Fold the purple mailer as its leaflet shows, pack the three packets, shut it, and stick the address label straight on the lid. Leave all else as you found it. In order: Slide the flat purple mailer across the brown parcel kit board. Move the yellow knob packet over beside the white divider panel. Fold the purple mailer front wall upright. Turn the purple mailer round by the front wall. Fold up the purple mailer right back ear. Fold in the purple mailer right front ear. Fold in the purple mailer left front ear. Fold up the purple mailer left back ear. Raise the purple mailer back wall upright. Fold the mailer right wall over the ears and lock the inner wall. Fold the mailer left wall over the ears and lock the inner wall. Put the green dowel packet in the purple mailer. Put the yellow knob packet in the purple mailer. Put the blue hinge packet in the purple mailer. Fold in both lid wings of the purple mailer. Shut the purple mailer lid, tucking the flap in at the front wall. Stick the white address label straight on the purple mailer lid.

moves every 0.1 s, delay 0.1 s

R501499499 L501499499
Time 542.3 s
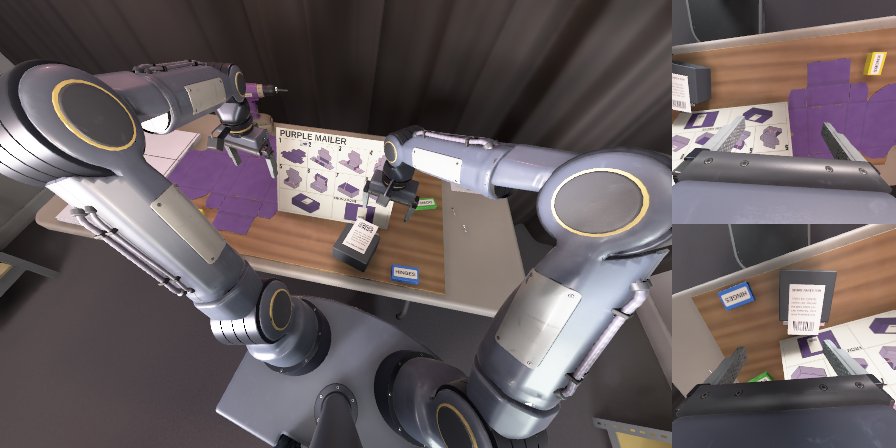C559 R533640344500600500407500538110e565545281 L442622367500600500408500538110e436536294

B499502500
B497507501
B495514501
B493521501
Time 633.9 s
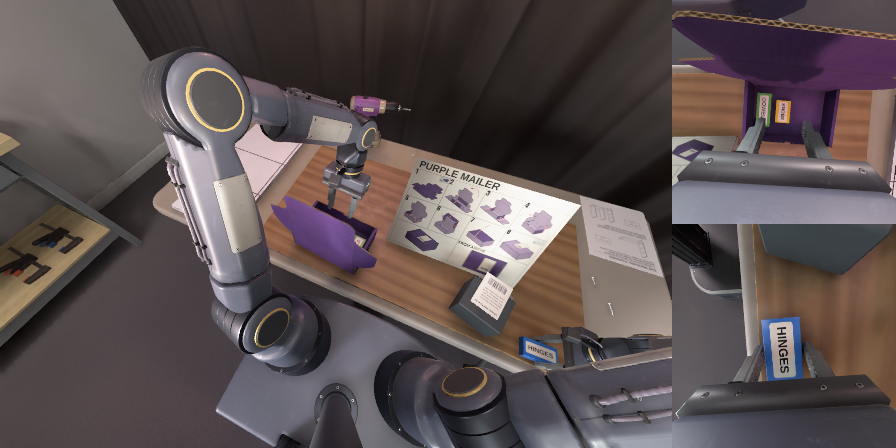C559 R638686260476597509536500593053e618560249 L501638343487597477413500549052e459540313

R499499500500500500497
hold
R499499499500500500497
hold
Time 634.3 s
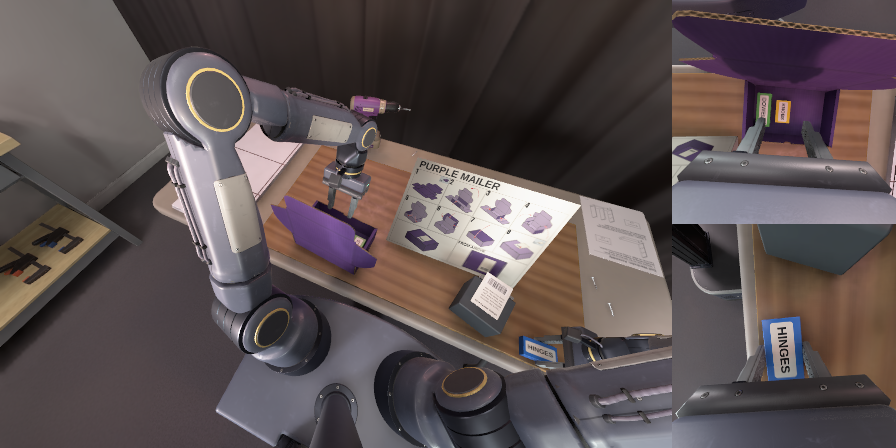C559 R638686260476597509536500593049e618560249 L501638343487597477413500549052e459540313

hold
hold
R498484501 L497494498
R494468503500498500500 L494488496
R482458509500493499500 L492482494
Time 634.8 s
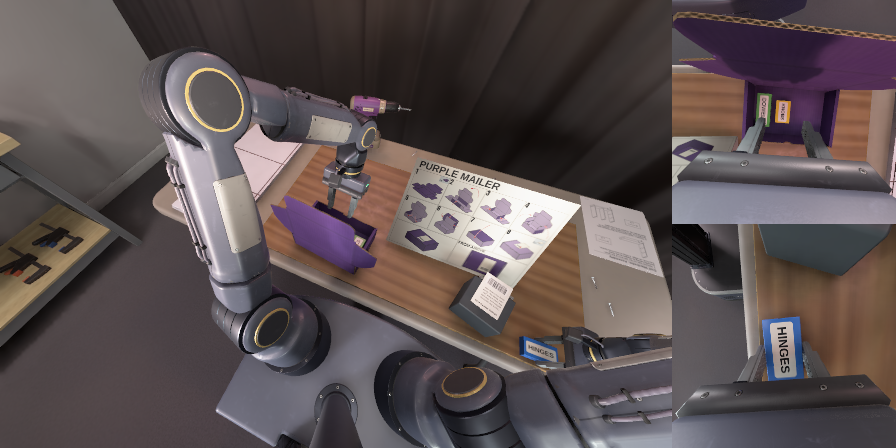C559 R638684260476597509536500593049e616558248 L501637343487596477413500549052e458539312

R470457515500488500500 L492480493
R464457519500485500500 L492478493
R462457521500483500500 L491478493
R461459522500483501500 L491478493
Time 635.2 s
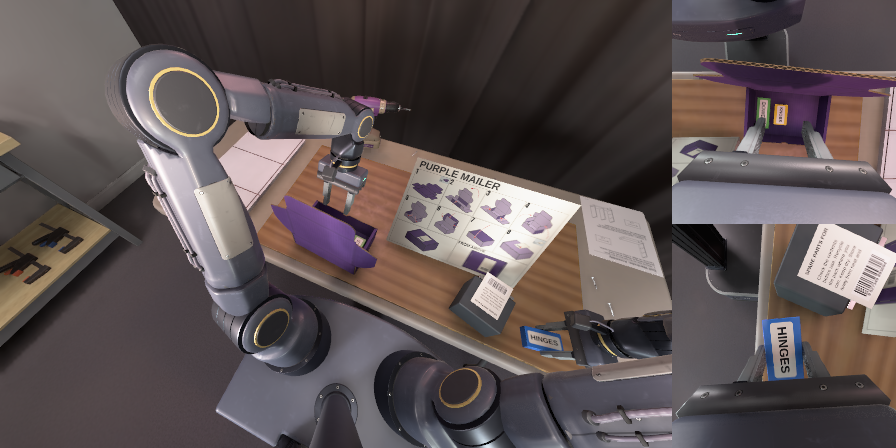C559 R627666266475597505521500598049e602544244 L498629340487597478413500549052e454537306

R461463524500483501500 L492478493
R461472530500483500500 L492477493
R463483536500483500500 L491478493
R465494542500483501500 L491480493
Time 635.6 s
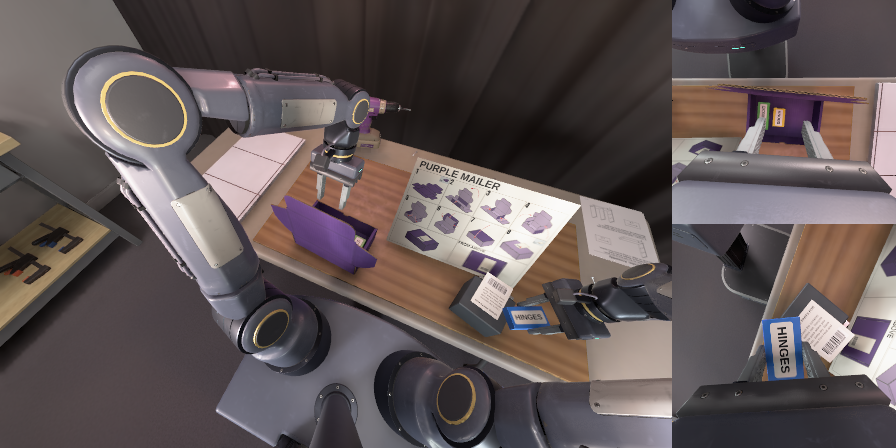C559 R611650277475597499495500600049e590536238 L495619338487597478413500549052e449535300

R466501547500483501500 L491482493
R467505548500484500500 L490483493
R467506547501484500500 L490484492
R466506548501484501500 L489487492
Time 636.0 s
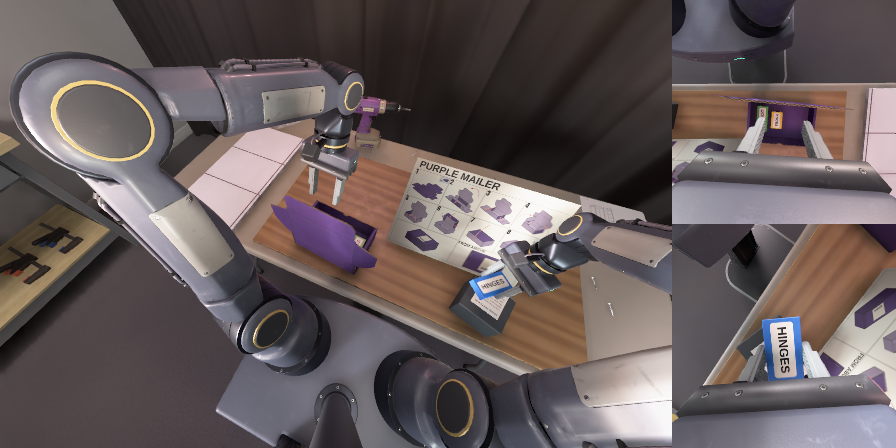C559 R595650297476597491469501595049e589538250 L491611335487597477413500549052e444533295

R465506548500484501500 L487491492
R463506544501485500500 L485498493
R460506539501486500500e490514536 L483504492
R454504532501488500500e487512531 L483506491
